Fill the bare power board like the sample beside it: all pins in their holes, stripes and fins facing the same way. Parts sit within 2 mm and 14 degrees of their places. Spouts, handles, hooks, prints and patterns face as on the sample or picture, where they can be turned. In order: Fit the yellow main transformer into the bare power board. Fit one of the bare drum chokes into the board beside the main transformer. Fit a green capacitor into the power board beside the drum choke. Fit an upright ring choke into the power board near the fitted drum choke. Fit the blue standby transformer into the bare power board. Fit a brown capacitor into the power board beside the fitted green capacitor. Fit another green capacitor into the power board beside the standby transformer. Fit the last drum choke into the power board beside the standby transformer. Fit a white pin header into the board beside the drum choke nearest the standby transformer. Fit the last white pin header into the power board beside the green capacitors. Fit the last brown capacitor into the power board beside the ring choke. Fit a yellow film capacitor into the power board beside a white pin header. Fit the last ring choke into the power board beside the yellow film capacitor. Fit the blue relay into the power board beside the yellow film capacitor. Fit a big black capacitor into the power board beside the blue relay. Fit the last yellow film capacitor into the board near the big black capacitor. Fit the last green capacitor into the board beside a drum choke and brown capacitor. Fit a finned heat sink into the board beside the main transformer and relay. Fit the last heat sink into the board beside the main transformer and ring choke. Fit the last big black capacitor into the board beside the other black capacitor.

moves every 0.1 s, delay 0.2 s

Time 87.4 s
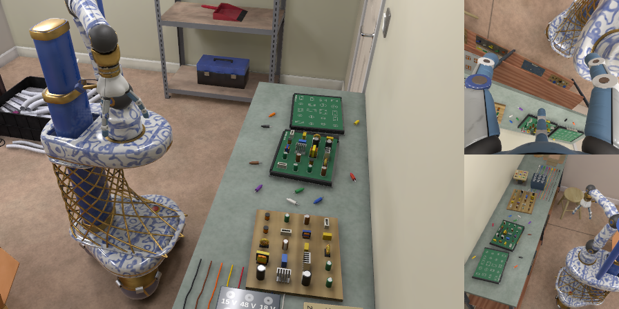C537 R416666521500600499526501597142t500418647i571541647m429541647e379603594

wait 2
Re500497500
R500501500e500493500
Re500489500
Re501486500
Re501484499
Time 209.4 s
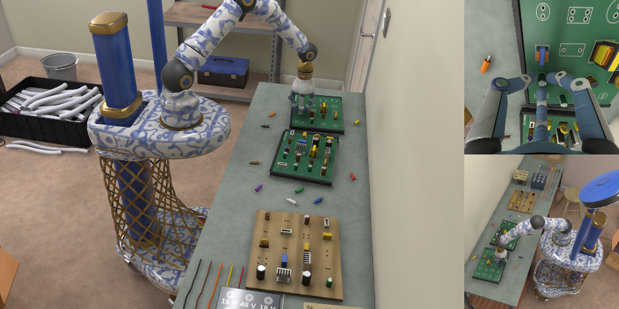C537 R573717620500600500578500438020t500482646i516509646m484510646e510603609

R491480470500506500500
R488485459500507500500
R486491452500508501500
R485495449499508501500
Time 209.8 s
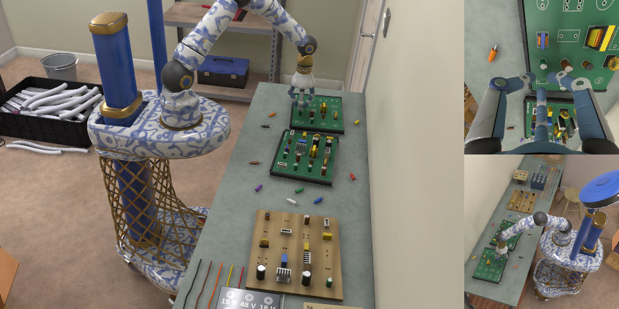C537 R571709614501600500576499434023t500480646i516510646m483510646e506597605

R484497449499507500500
R484498450500507500500
R485499450500508501500
R485499449500508501500
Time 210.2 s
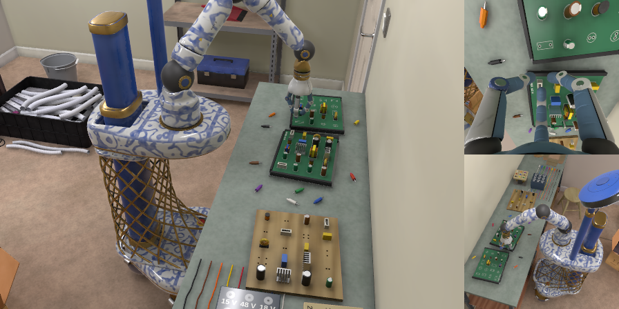C537 R565706593501600499568499427023t500480646i517510646m483510646e503590596

R485499449499507500500
R484499449499507500500
R485499450500507500500
R485499450500508500500
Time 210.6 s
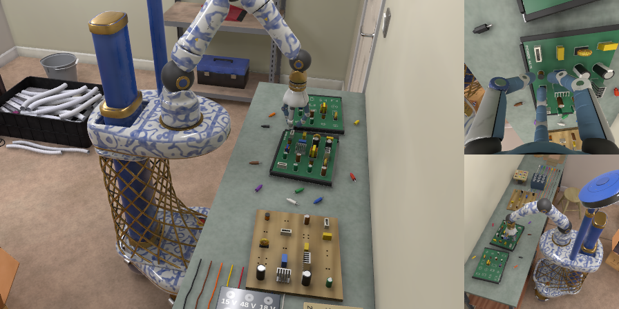C537 R558706572501600500559499420023t500480646i517510646m483510646e501586586

R485499448500508500500e502499483
R485499449499507501500e503501483
R485500450499507501500e504501481
R485499450500508500500e504502479
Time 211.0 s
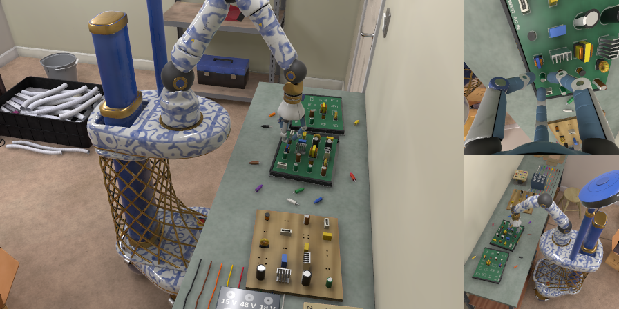C537 R552705551501600500550500414023t500480646i517510646m483510646e501585577

R485499450500508500500
R485499450499507500500
R485499449499507500500
R485499448500508500500
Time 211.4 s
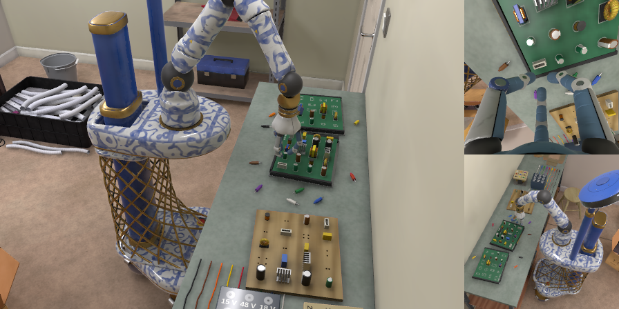C537 R545705529501600500540500409023t500480646i517510646m483510646e502585568

R485499449500508500500
R485500450499507500500
R485501450499507500500
R485502449500508500500
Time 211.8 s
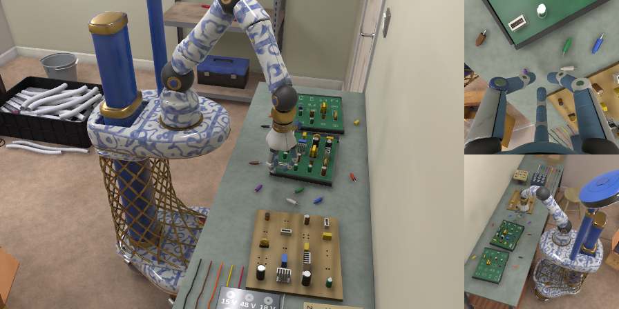C537 R539705508501600500530500405023t500480646i517510646m483510646e504588558

R486503450500508500500
R487505456499507500500
R489508463499507500500
R493510475499507500500
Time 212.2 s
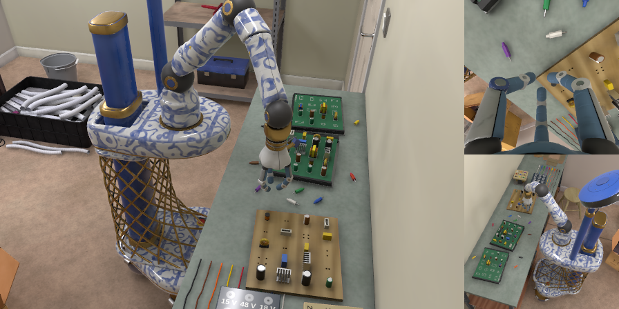C537 R533706487500600501520501402023t500480646i517510646m483510646e507593546

R496512485499508500500
R498510493499508500500
R499507498500507500500
R500504500500504500500
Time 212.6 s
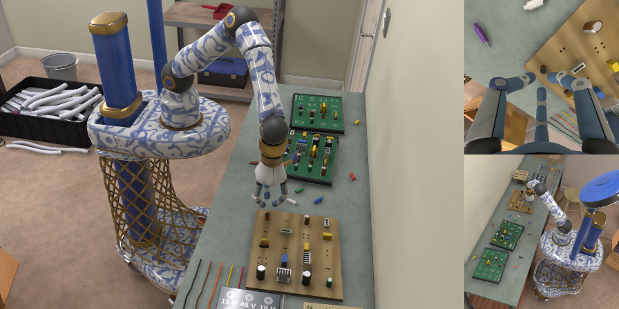C537 R529710475500600500509500400023t500480646i517510646m483510646e509599538

hold
hold
hold
hold
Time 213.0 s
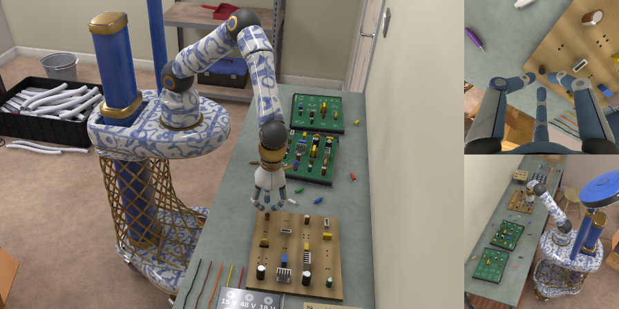C537 R529712475500600500502500400023t500480646i517510646m483510646e510600537

R501504501
R502508501
R501511500
R500512499
R500513500
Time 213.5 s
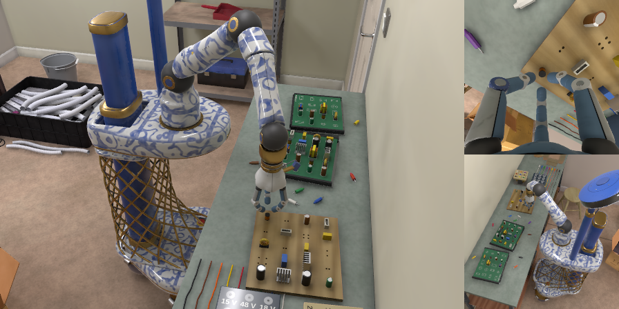C537 R530714475500600500503500400023t500480646i517510646m483510646e511601537

R500514500
R500512500
R500509500
R500507500
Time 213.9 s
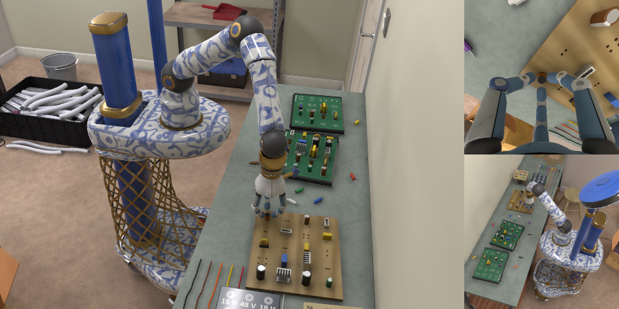C537 R530720475500600500503500400023t500480646i517510646m483510646e512604535

R500505500
hold
hold
Rt500502500i498499500m502499500
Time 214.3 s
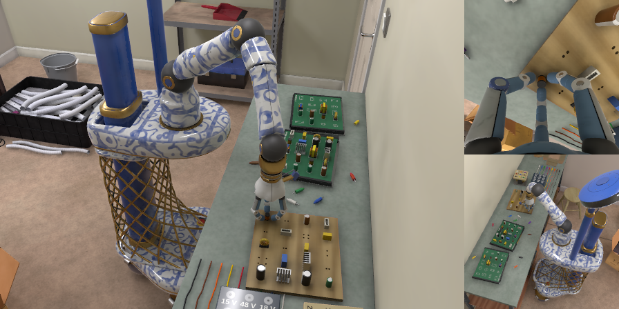C537 R530723475500600500502500400023t500480646i517510646m483510646e513606533

Rt500504500i496498500m504498500
Ri496498500
Rt500504500i496497500m504498500
Rt500504500i496497500m504498500
Rt500504500i496497500m504498500
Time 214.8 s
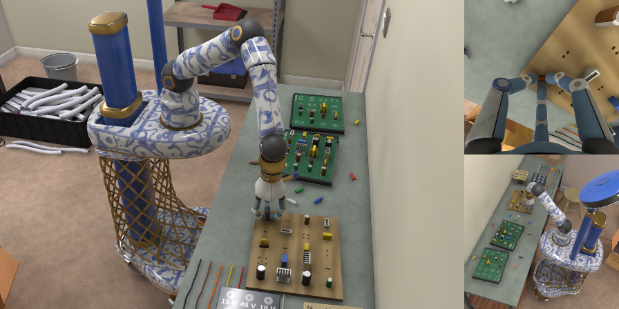C537 R530723475500600500503500400016t500484646i513508647m486508646e513606533

Rt500501500i498499499m502499499
Rt500503498i494497496m506497496
Rt500507496i490494494m510494494
hold
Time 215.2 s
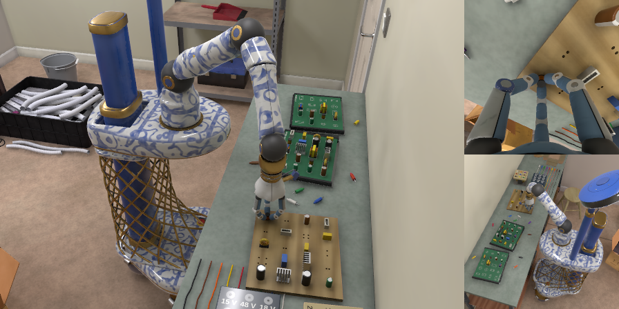C537 R530722475500600500503500400012t500486647i512507647m488507647e513606533

Ri491495495m509495495
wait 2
R500497500
R500495500
R499491500
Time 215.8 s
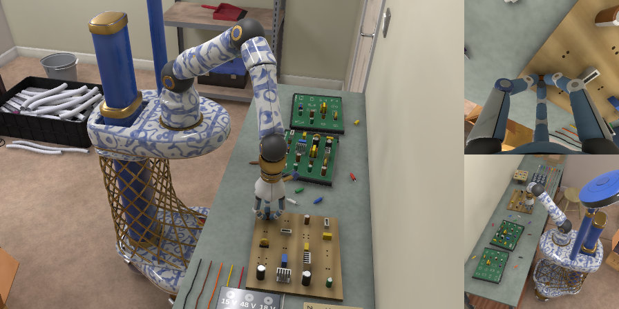C537 R530723475500600500503500400010t500486646i511506646m489506646e513606533

R499487500
R500483500
R500481500e498492509
R500481500
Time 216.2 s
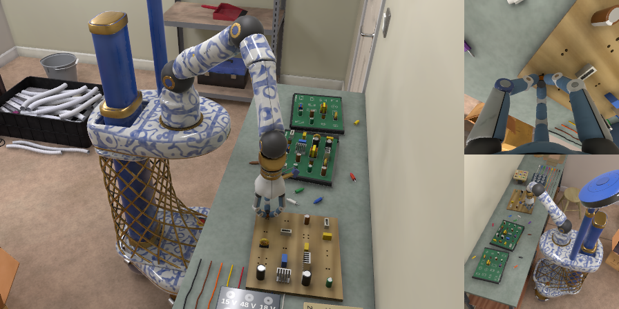C537 R529719475500600500503500400010t500486646i511506646m489506646e512604535

R500481500
R500484500
R500489500
R500494500
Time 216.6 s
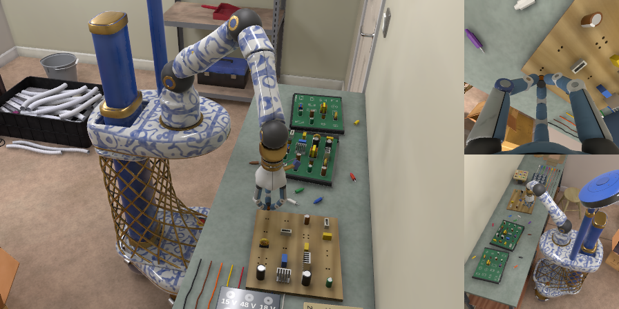C537 R530711475500600500503500400010t500486646i511506646m489506646e510600538

R500498500
hold
hold
R503500510500495500500
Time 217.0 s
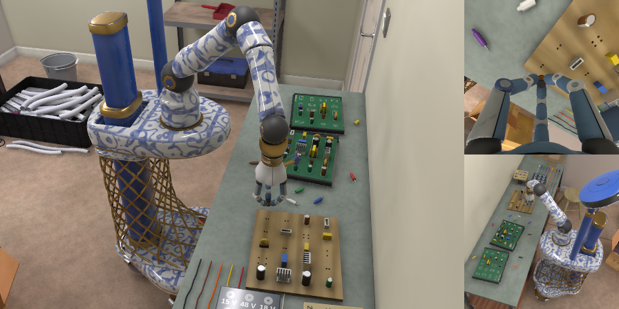C537 R529708475500600500503500400010t500486646i511506646m489506646e509599539

R506500522500490500500
R509500534500487500500
R511500542500487500500
R514500549500486500500
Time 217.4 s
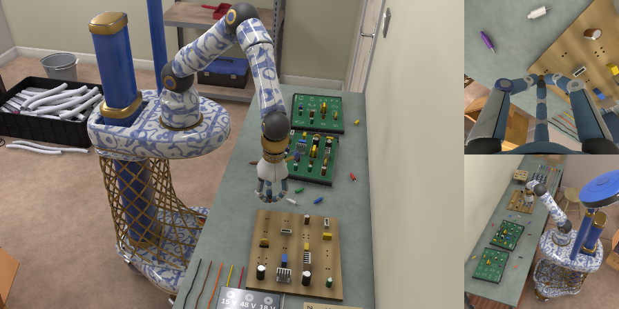C537 R531708479500600500509500400010t500486646i511506646m489506646e509597541

R515500554500486500500
R515500555500486500500
R515500555501487500500
R515500555501487501500
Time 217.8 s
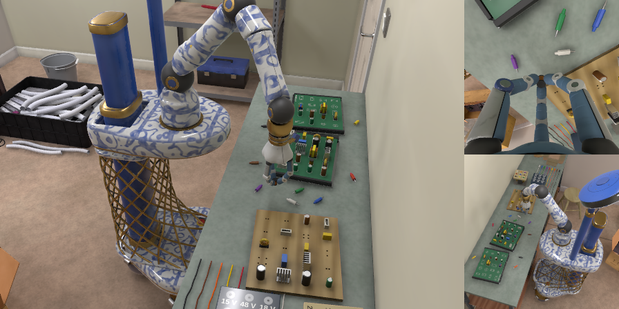C537 R537708501500600499531499405010t500486646i511506646m489506646e507591552

R515499555501486501500m508495496
R516499555501486500500
R515500554500486500500
R515500554500487500500e497497526
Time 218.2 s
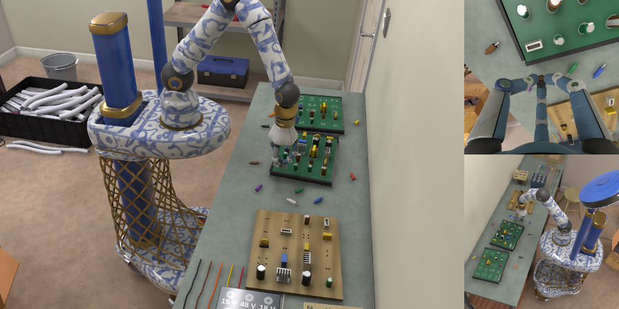C537 R544708525500600499550500413010t500486646i511506646m489506646e504587563

R515500555501487500500e497499525
R515500555501487500500
R515500554501486500500
R516500554500486500500
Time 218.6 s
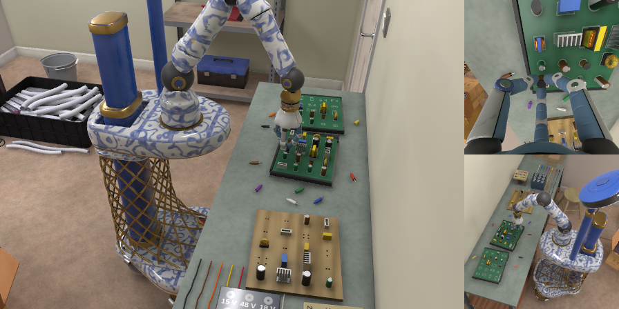C537 R549708545500600499563499423010t500486646i511506646m488506646e502585574

R516500555500486500500
R515500555501487500500
R515500554501487500500
R515500554501486499500
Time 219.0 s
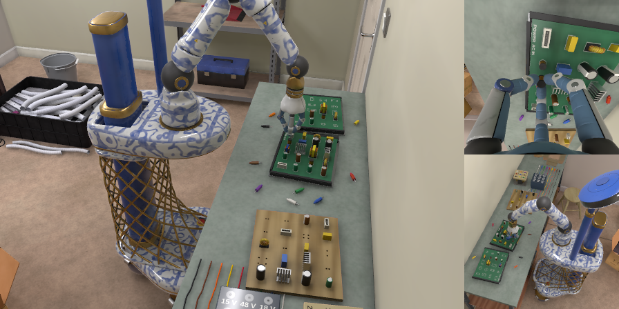C537 R557709570500600499579500439010t500486646i511506646m488506646e502586583

R516500554500486499500
R515500554500486500500
R515500555501486500500
R515500554501487500500
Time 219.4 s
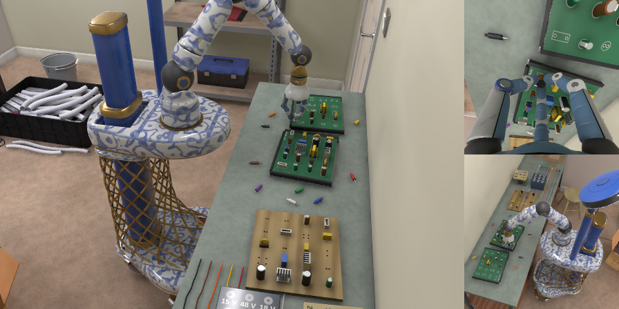C537 R563709593500600499590499456010t500486646i511506646m488506646e503589592

R516500555501486500500e506515525
R516500555500486499500e506517525
R515500555500486499500e507519523
R515500552501487499500
